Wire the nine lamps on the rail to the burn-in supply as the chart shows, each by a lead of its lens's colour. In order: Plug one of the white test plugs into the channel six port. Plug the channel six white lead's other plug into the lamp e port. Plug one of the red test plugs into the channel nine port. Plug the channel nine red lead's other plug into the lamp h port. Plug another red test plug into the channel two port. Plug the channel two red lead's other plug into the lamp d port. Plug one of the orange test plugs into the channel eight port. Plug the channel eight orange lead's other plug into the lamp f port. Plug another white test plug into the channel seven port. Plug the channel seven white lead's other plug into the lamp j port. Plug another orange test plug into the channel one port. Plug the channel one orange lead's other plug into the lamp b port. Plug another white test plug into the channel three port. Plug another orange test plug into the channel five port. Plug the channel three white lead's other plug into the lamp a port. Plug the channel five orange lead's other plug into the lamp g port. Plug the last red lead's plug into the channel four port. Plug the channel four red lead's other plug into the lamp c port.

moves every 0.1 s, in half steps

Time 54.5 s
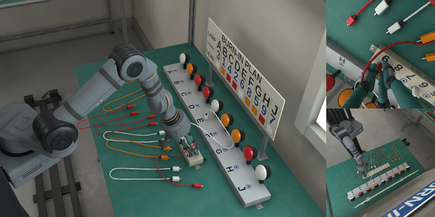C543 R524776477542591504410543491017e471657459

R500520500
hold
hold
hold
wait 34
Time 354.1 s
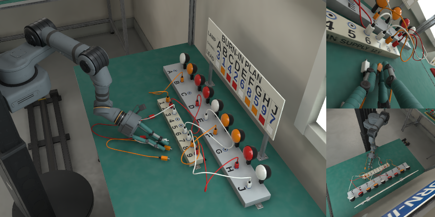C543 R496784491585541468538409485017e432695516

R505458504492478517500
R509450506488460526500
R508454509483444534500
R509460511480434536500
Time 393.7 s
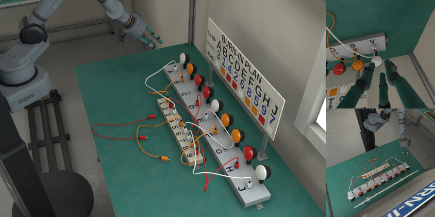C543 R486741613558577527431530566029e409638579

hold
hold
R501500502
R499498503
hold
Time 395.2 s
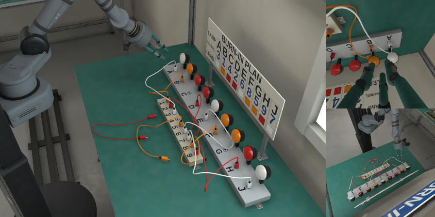C543 R494741591558577527430530565029e417638557

B472442501
B473443501
B474445501
B477451501
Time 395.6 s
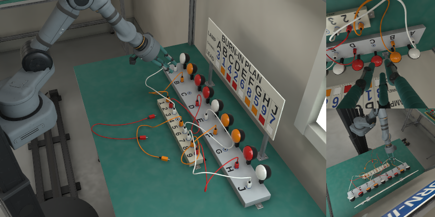C543 R503741565558577527430530565029e426638531

B480458501
B484468500
B489478500
B495489500
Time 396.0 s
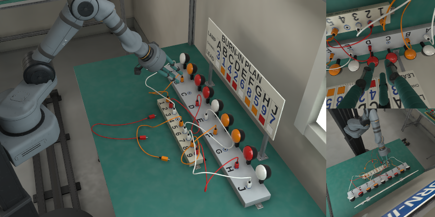C543 R509740549558577528430529565029e432638516

hold
hold
hold
hold
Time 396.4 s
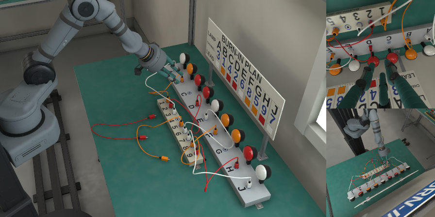C543 R509741549558577527430530565029e432638515

hold
hold
hold
R488506472506508499500
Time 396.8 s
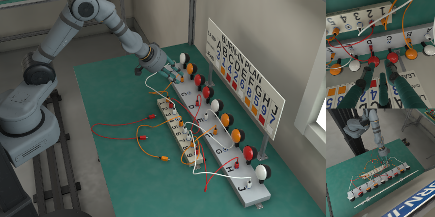C543 R509741549558577527430530565029e432638515

R477512444515520498500
R472516428530538495500
R472518428543554494500
R473522430550562493500
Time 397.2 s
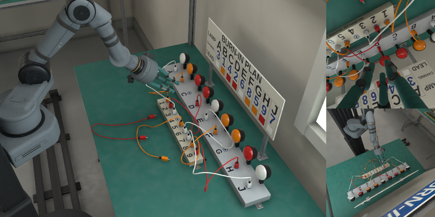C543 R503744535568569526451515586029e430639510

R474522431551564492500
R474522431552562489500
R476524430553562486500
R477526432553560486500
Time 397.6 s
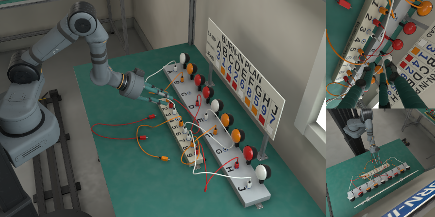C543 R498748521583554516495480598029e431650508

R478530431555558487500
R478532431557556486500
R481534432558554487500
R482536433560554486500
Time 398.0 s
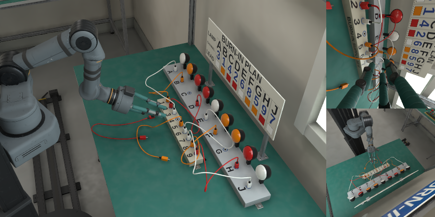C543 R493755506591542499528440575029e429665506

R485542434563554487500
R486546436564552489500
R490552435565550490500
R495562435564548493500
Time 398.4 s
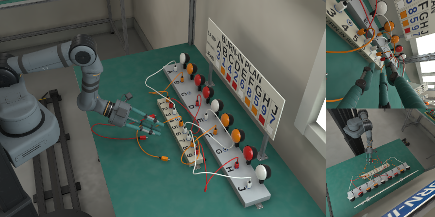C543 R490765492591538483541412525029e427678504

R499572437558544495500
R502570447537528496500
R503560456518512498500
R503534475506502501500
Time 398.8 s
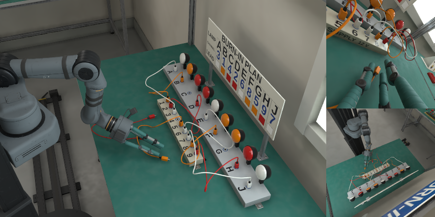C543 R490779480588541475539409489029e429690498

hold
hold
hold
hold
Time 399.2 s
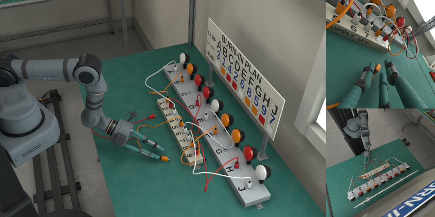C543 R490781479587542475540409488029e430691497

R500500500
hold
R498500501
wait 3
R506506494500502500500
R511514488
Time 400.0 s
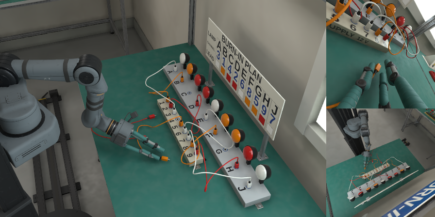C543 R491782478587542475540409488029e430692497

R513516490
R510514496
R508510497
R505508497500502500478
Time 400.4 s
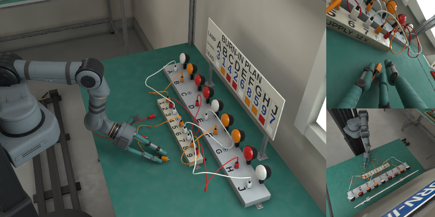C543 R493784477587542474540409488029e432695495

R503506498
hold
R502504499
hold
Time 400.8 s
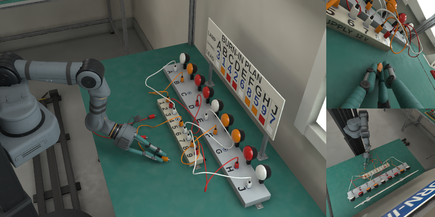C543 R493785476587542474540409488017e432696496

hold
hold
hold
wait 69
R499470498493494500500
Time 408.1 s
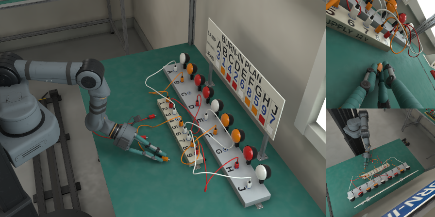C543 R493785477587542474540409488016e432696496

R499440498485488498500
R502426499466476495500
R507426500448462492500
R513434499438456491500e506488437
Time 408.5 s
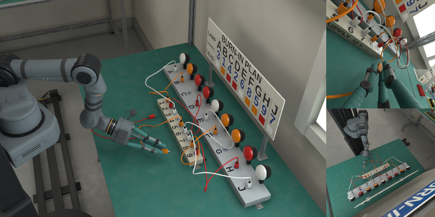C543 R493771476592534481538409517016e430687490

R516444499437454490500
R522450501438452491500
R525452499436450492500
R528452496437450494500
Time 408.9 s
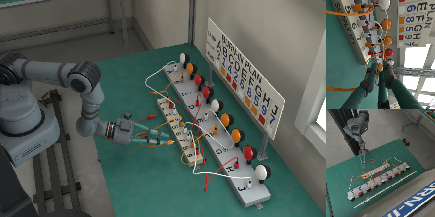C543 R498760476597525500518428567016e432683474

R533456496439450496500
R537460496438450499500
R540464496439450500500
R545468496439448500500
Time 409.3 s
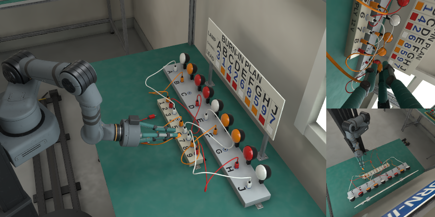C543 R504752476594527520492460591016e431672462

R548472494439446500500
R551476494441446499500
R552482493442448501500e560446484
R555488494442448501500
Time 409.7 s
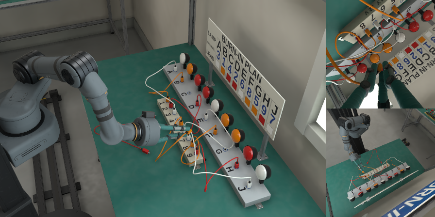C543 R516746475579543543450507586016e437661458

R560494494443446500500
R556494496445446499500
R554498497444446497500
R557506497446446496500
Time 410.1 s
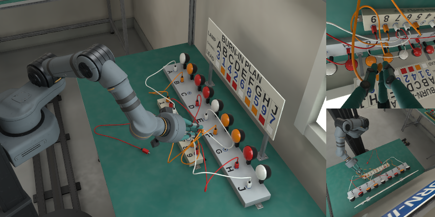C543 R529745473560563549421536549016e450657459

R558514499446444496500
R554518499447444495500
R552522501448444492500e557530519
R550530504448444492500
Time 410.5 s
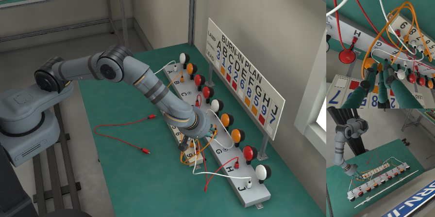C543 R541748473541580543412548495016e463660461

R547542508450444491500
R542564511453448489500
R536584513460456489500
R522584517477474493500
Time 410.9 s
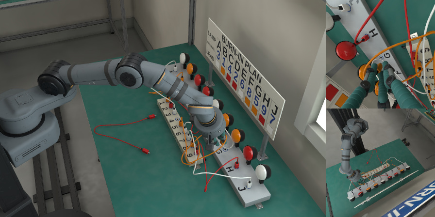C543 R551761474532590528427542447016e474671466

R508572516
R502544515499500498500
R502514515
R503502517
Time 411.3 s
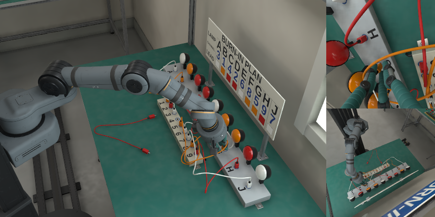C543 R553771477533591525429541443016e477678468

R506500517
R507502515
R507500512
R503500505
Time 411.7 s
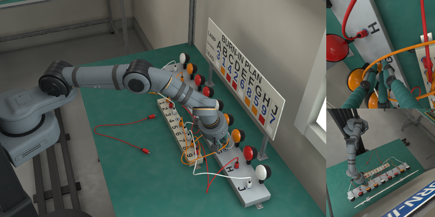C543 R554771480533591525429541443016e478679470

hold
hold
hold
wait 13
R503506498
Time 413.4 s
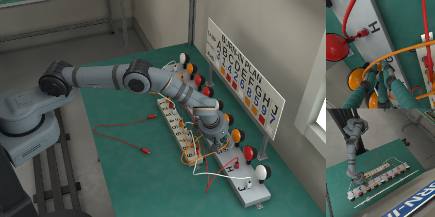C543 R554771480533591525429541443016e478679470

R506510499
R504510500
R501506502e499514503
R500502507e497508507
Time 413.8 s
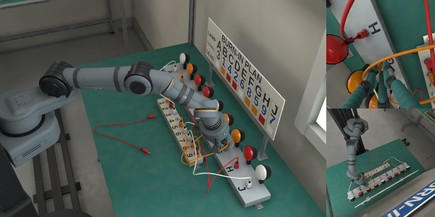C543 R555773480532591526429541443016e478681470

R498500513
R500500519
R499502522
R500500523
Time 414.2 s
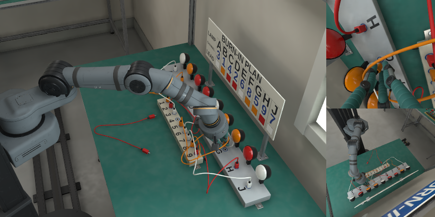C543 R555773484533591525429541443016e478681472

R499498522
R499498510
R500498496
R500498481
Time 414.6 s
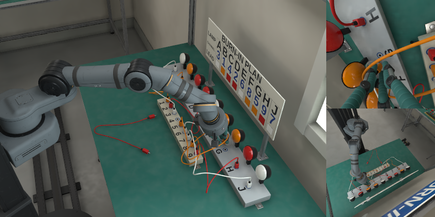C543 R555773486533591525429541443016e478681474

R502498473
R502498473
R501498478
R500498488
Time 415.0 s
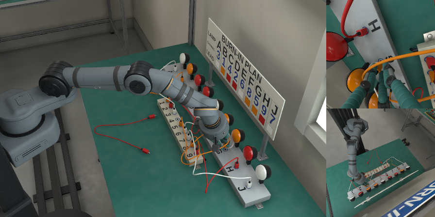C543 R555772481533591526429541443016e478681470

hold
hold
hold
hold
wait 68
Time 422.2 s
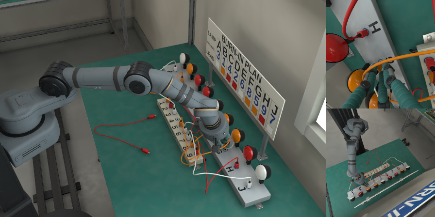C543 R555772480533591525429541443016e478681470

R500498500500490500500
R502498499500480500500
R502498496500472500500
R502500496502470499500
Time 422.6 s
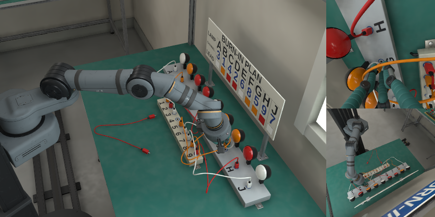C543 R555772480528591530439541432016e480682467

R503500498502470499500
R503500498500472500500
R503500498500476500500
R502500499502480499500
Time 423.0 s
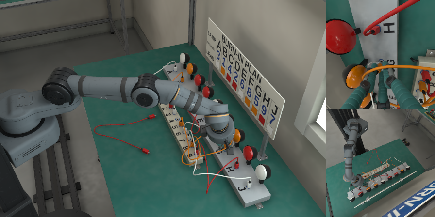C543 R556772480522591535453541422016e484687462

R502500499502486499500
R502500499500490500500
hold
hold
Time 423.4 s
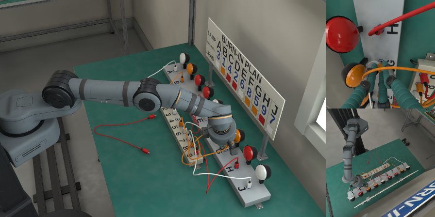C543 R556772480519591536458541419016e485690460

hold
hold
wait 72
R500502500
R500504500
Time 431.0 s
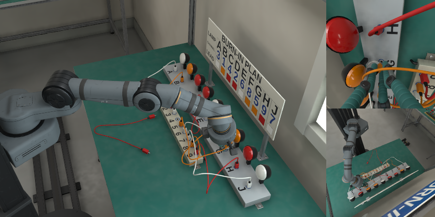C543 R556772480520591536458541419016e485690460

R500508500
R500508500
R500510500
R500510500
